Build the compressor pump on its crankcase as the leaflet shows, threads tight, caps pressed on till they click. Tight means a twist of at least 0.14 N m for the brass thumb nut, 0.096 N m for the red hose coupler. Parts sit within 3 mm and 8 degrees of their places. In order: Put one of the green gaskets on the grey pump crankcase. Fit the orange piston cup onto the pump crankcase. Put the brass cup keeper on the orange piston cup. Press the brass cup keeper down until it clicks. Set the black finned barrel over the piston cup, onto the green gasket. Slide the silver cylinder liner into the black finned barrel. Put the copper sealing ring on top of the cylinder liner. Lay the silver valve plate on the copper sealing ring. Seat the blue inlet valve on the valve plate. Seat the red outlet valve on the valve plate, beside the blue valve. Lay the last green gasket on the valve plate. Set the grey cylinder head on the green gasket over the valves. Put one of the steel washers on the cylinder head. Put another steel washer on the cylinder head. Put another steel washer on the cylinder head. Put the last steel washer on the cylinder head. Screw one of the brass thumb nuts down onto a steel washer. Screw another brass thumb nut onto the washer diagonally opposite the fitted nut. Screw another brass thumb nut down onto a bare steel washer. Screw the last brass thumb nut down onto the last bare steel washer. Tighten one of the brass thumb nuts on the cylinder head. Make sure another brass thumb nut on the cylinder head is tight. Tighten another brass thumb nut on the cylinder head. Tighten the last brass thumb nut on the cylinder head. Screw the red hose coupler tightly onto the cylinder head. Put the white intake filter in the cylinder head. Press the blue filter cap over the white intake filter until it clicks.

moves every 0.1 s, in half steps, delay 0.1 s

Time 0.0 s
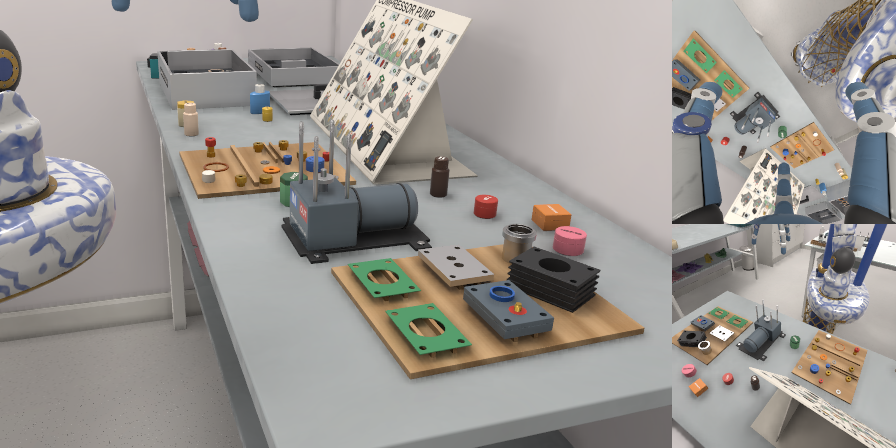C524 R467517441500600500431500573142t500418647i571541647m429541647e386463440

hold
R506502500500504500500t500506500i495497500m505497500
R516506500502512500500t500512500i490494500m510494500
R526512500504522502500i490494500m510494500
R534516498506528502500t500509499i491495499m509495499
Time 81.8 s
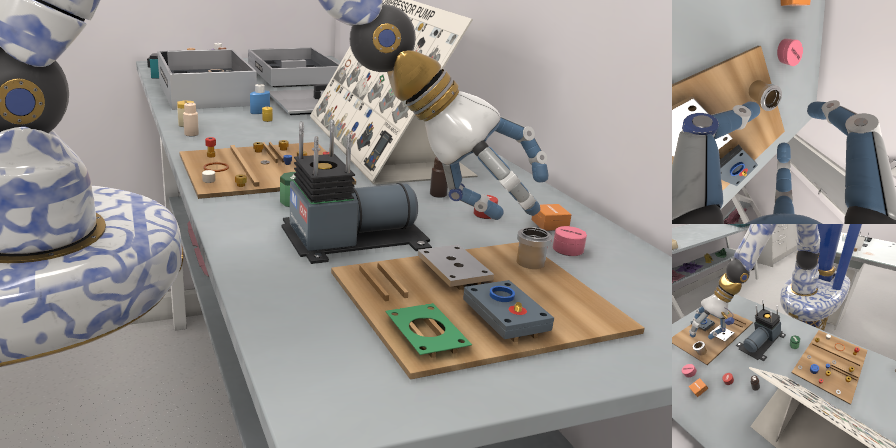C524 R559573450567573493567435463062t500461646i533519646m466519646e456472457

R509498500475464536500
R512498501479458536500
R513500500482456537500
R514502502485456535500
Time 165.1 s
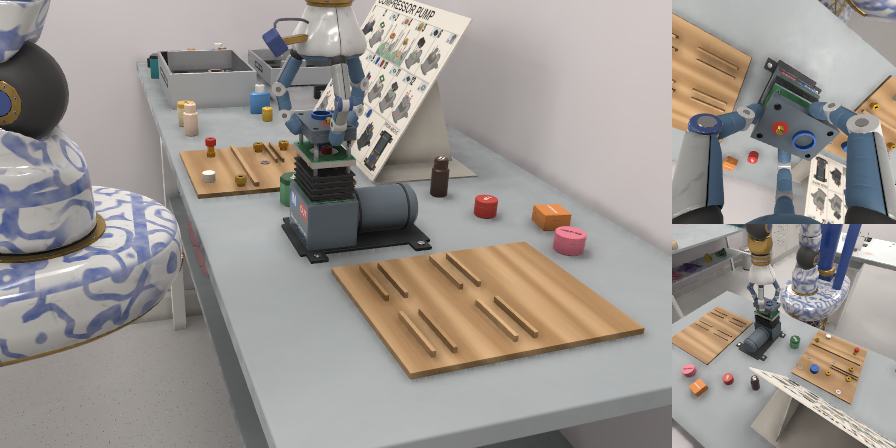C524 R499558465500600502467499594060t500465646i534520646m466521646e430459440

R500514500
R500526500
R500526500i479495494m521495494
R499520498t500504499i480495495
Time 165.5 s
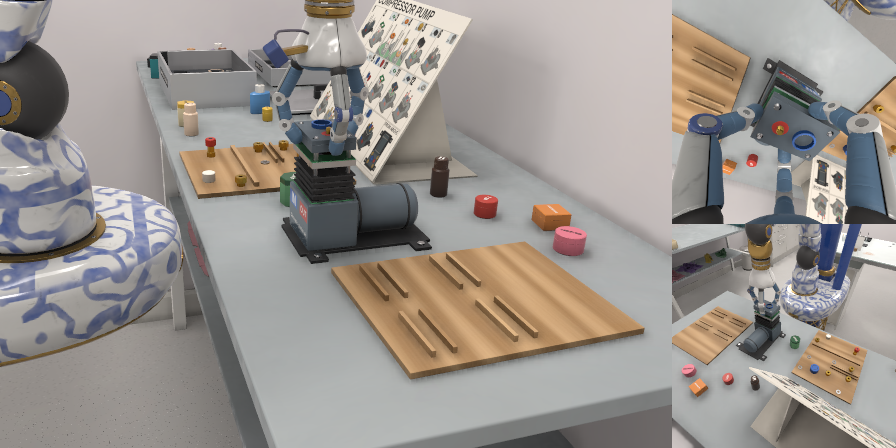C524 R499562465500600502467499594060t500465646i534520646m466521646e431460440

R499510498
R500502500
hold
hold
R500500500t500502499i490498498m511498498
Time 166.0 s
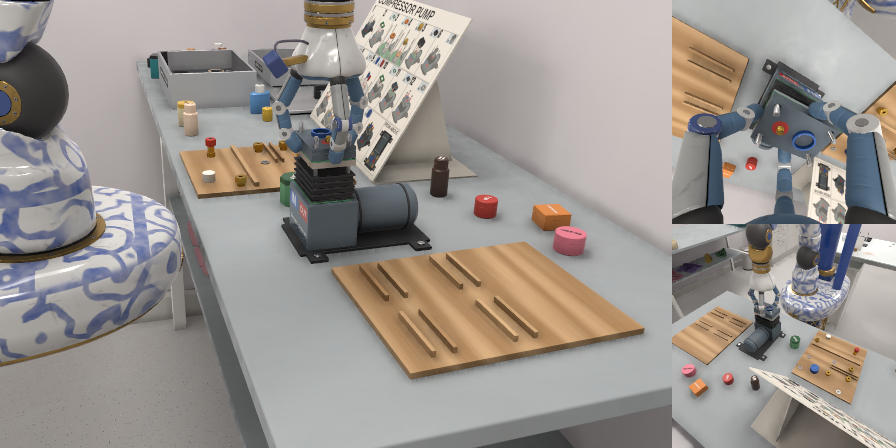C524 R499564465500600502467499594060t500465646i534520646m466521646e433460440

Rt500499500i499500500m500500501
Ri501500500m499500500
Rt500498500i501501500m499501500
Rt500498500i501501500m499501499
Rt500497500i502502500m498502500
Rt500492500i506504500m495503499
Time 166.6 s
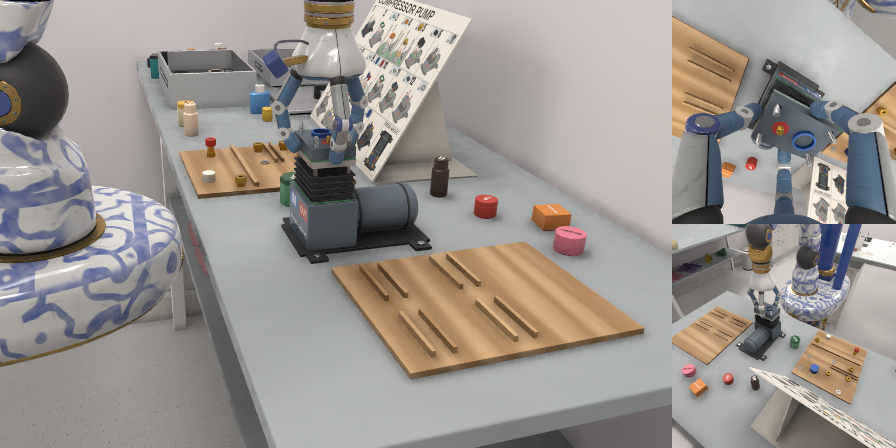C524 R499564465500600502467499594065t500463646i536521646m463522647e433460440

Rt500492500i505503500m495503500
Ri503501500m498501500
Ri500499500m500499500
hold
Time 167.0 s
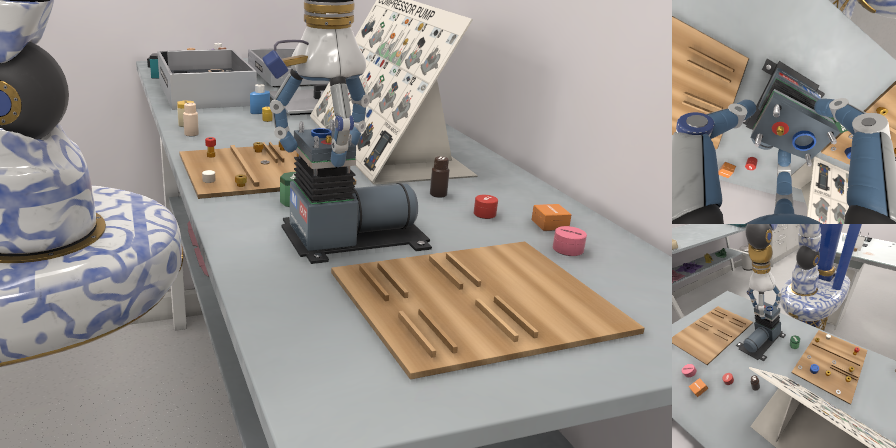C524 R499564465500600502467499594077t500455646i541524646m459524647e433460440

Rt500499501m501499500
R500488500
R500466500
R500454500
R499454498
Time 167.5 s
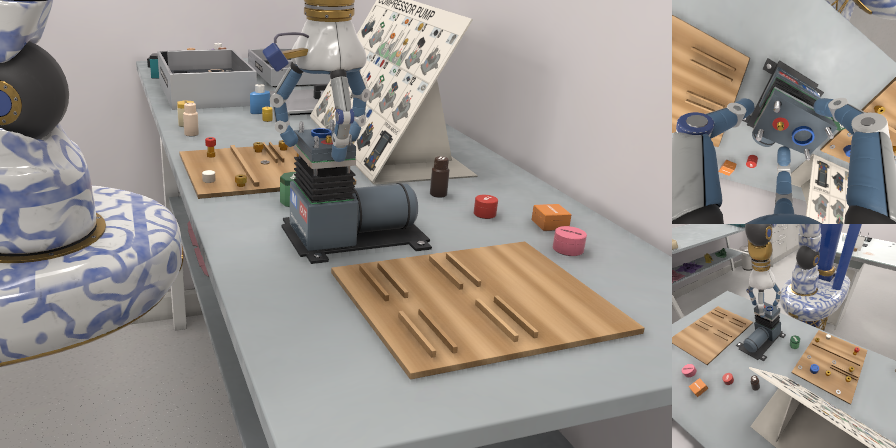C524 R499560465500600502467499594077t500454647i540523646m460523647e431459440

R500468500
R500486500
hold
hold
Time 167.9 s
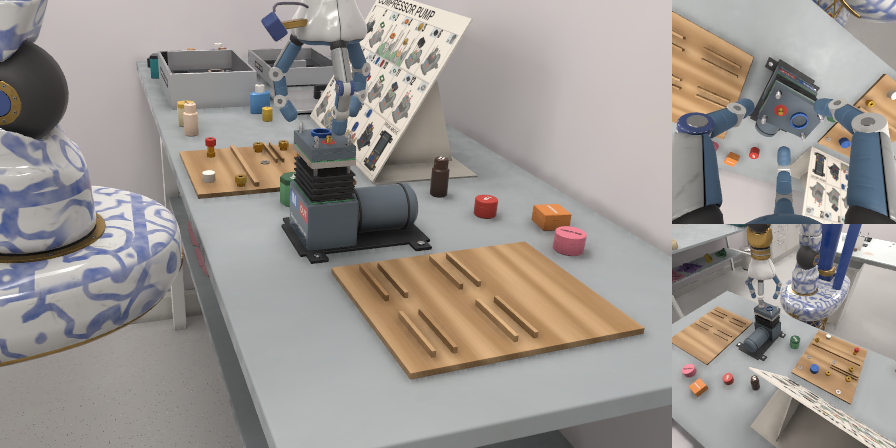C524 R499553465501600502467499594077t500454647i540523646m460523647e428459440

hold
R496496515500496500500t500506500i495497500m505497500
R492492530500490500500t500511500i490494500m510494500
R489488544500484500500t500512500i490494500m510494500
